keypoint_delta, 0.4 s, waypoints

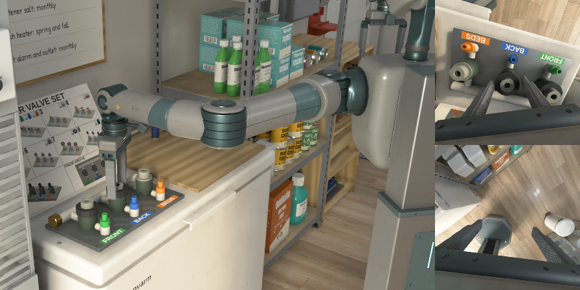R 600 529 2076, 0 100 0, 97 0 23, 128. L -248 764 1451, 0 100 0, -18 0 -98, 70. Base. Camera 1691, 1 40 92, 100 -4 0

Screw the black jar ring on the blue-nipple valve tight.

R501500500499500500499500500 L501499501579500523420500474 B500500500
